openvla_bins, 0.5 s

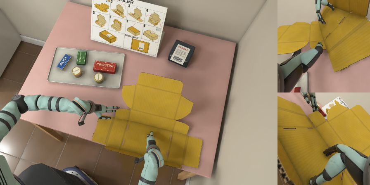R 57 265 1282, 2 36 93, 1 -93 36, 78, tips 13 -5 103, 18 85 105, 3 85 105. L -198 101 1337, -9 19 98, -99 9 -11, 32, tips 57 -79 48, 21 -120 83, 4 -129 85. Base. Camera 2080, 0 -38 -93

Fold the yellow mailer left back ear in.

128 128 128 128 128 128 235 128 128 128 128 128 128 128 128 128 148 158 95 129 132 141 110 128 128 128 132 124 121 128 128 128 128 128 128
